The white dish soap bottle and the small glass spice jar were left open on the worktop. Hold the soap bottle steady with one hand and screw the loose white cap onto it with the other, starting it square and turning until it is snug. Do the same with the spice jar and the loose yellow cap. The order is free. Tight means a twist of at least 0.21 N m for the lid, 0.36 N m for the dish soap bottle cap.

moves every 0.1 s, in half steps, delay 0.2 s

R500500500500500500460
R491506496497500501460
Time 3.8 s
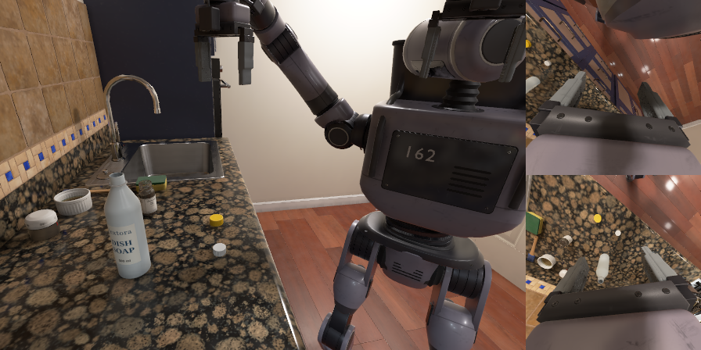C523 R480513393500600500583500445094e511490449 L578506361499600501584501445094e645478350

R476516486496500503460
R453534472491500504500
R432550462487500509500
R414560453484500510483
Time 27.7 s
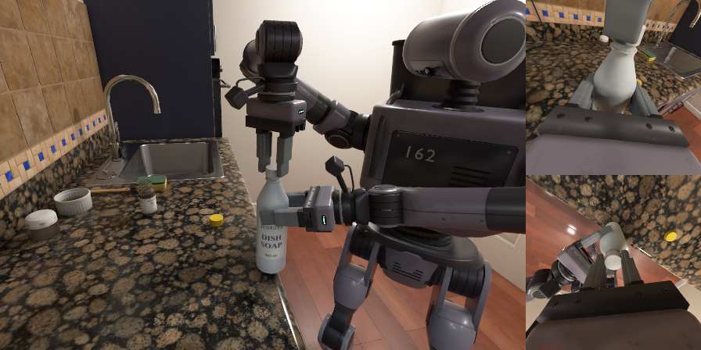C523 R505550366500600499427500568029e499504438 L503569367407521530530500595061e616539317

R503502499500594500500
R501502498500596500500
R500502500500594500500
R500502500500594500500
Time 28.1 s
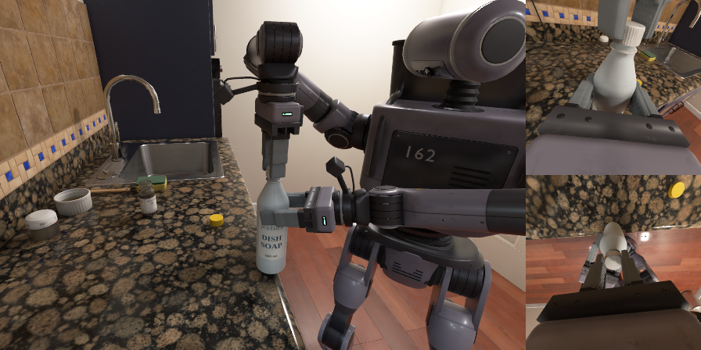C523 R505551366500600500486500599029e502500438 L503570367407521530530500595061e616540317

R503502499500594500500
R503502499500594500500
R501504498500594500500
R501502498500594500500
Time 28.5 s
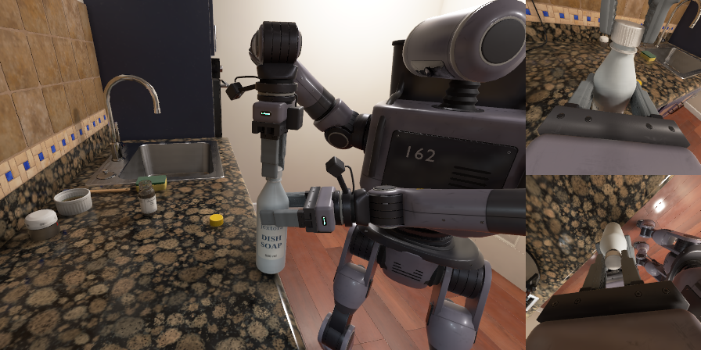C523 R505551366500600500552500585029e505496438 L503569367407521530530500595061e616540317

R501502498500594500500
R501502498499594502500
R501502498501594503500
R501502498502594501500
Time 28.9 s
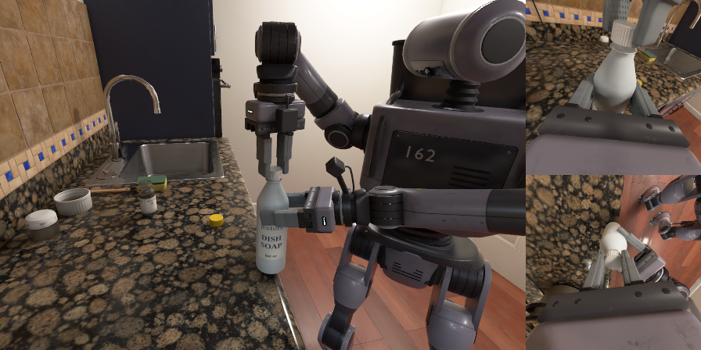C523 R505551366500600500595500532029e510491438 L503569367407521529530500595061e616540317

R501502498500594500500
R501502498499594502500
R500502500501594503500
R498502499502594501500
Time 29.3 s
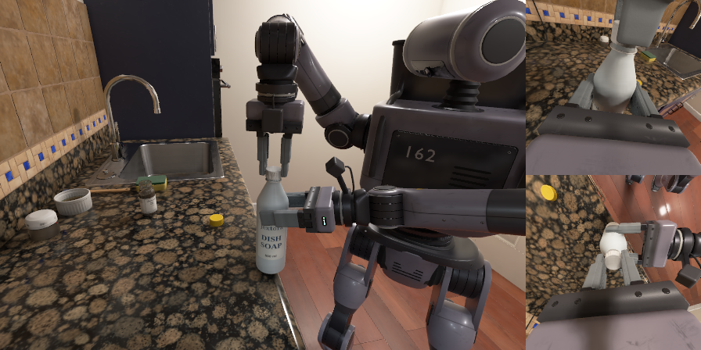C523 R505551366501600500593499464029e514488438 L503569367407521529530500595061e616540317

R498502499502594501500
R498502499501594503500
R500502500501594503500
R498502499501594503500
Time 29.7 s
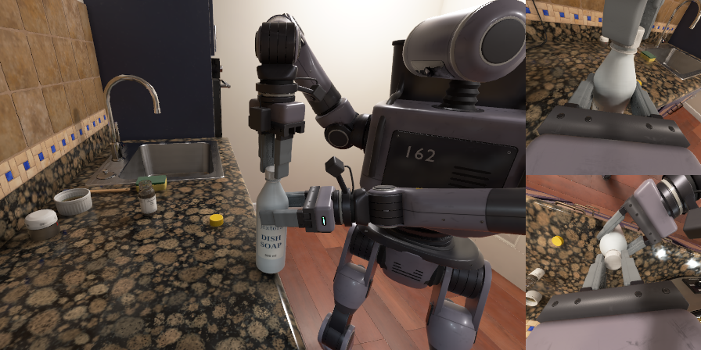C523 R505551366501600500550499413029e513488437 L503569367407521530530499595061e616539317

R498504499502590501500
R498504499502578501500
R500502500502564501500
R500500500501548503500
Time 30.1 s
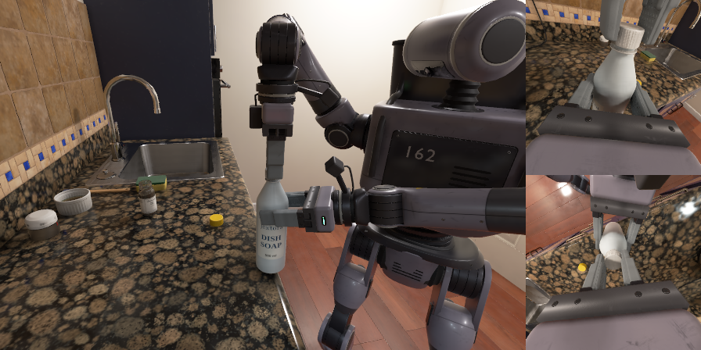C523 R505551366501600500488500401029e513488437 L503570367407521530530499595061e616539317

R498502499499534502500
R498502499500520500500
hold
hold
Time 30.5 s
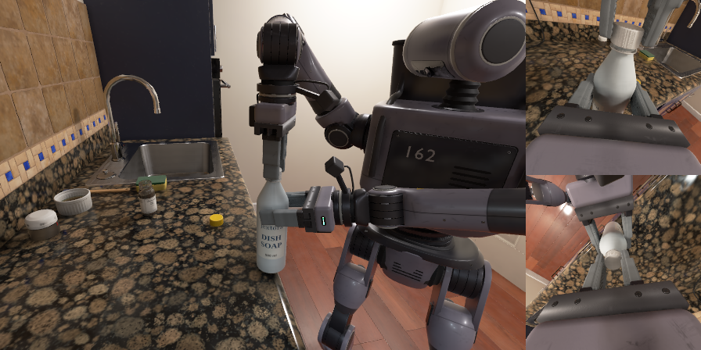C523 R505551366500600500465500406029e513488437 L503570367407521531532499595061e616539317

R500500500500500500500
hold
hold
hold
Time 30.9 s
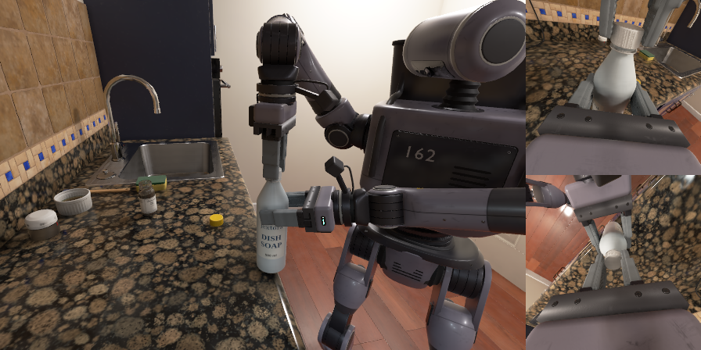C523 R505551366500600500465500406029e513488438 L503569367407521531531499595061e616539317

R500500500500502500512
hold
hold
hold
hold
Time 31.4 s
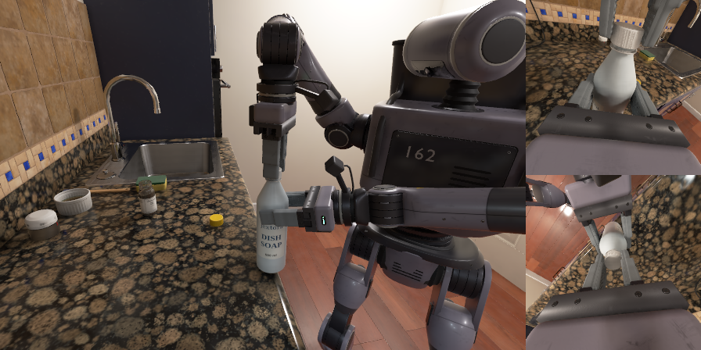C523 R506551366500600499465499406034e513488438 L503569367407521531531499595061e616539317

R500502500500494504500e494504504
R498504499497482510500e484514510
R498504499495464515500e472526515
R497502501496450522500e462536519
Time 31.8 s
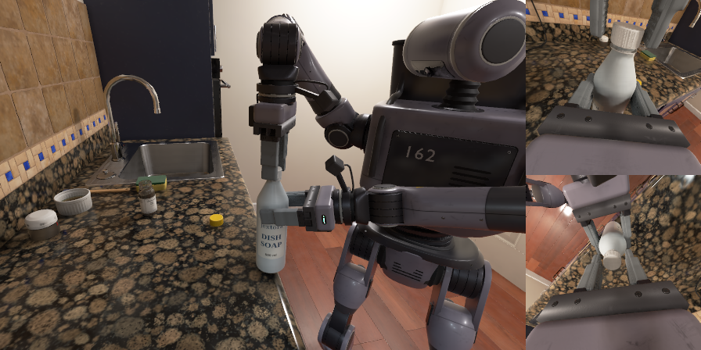C523 R505551366498600499468498405041e512489438 L503569367407521530530500595061e616539317

R497502501497442528500e459538515
R498502499499440529500
R498502499500442527500e490512511
R498500499503450526500
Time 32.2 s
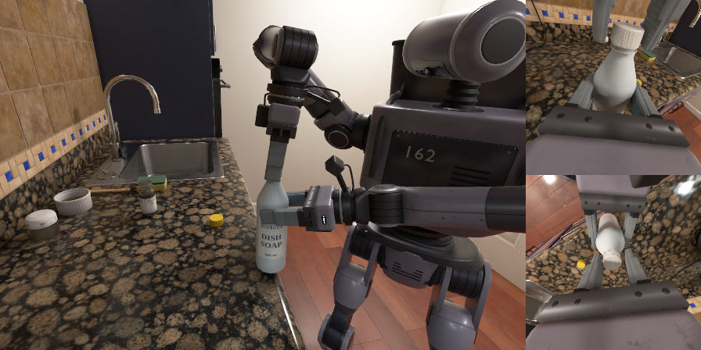C523 R505552366483598493505494400041e505496441 L503569367407521530530500595061e616539317

R498502499502466519500
R500500500502482510460
R502500501502490505460
R502500501500492504460
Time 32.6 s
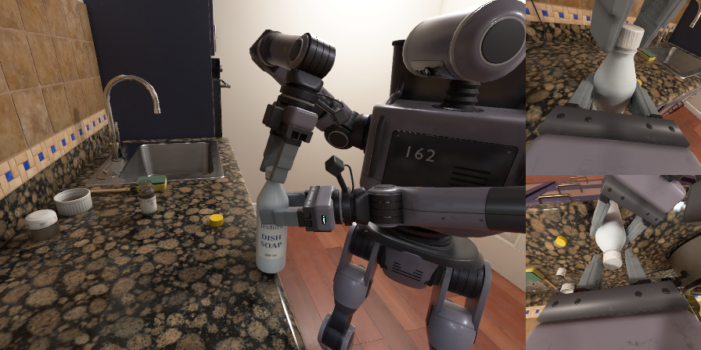C523 R504552365470595487536499407041e505496443 L503569367407521530530500595061e616539317

R500500500501496503500
R500500500500500500470
R500500500500500500500
hold
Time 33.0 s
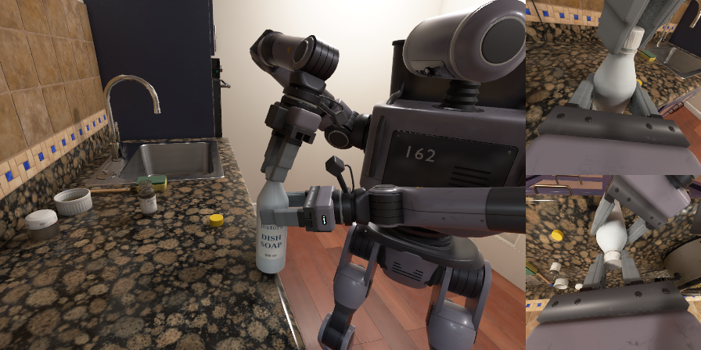C523 R504552366468594486540500409029e505496443 L503569367407521529530500595061e616539317

hold
hold
L502498501500500500532
hold
hold
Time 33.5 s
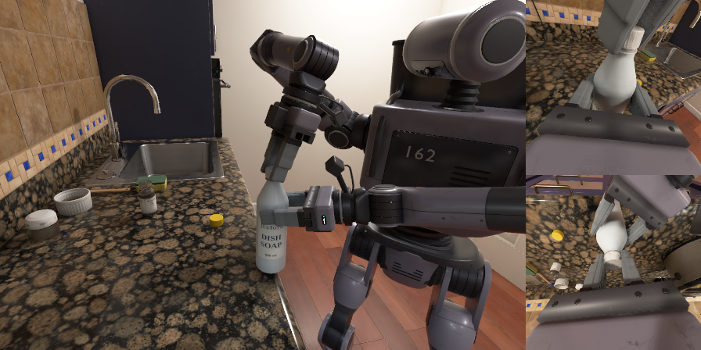C523 R504552366469594486540500409029e505496443 L503569367407521529530500595061e616539317

hold
hold
hold
R495494502 L505500498
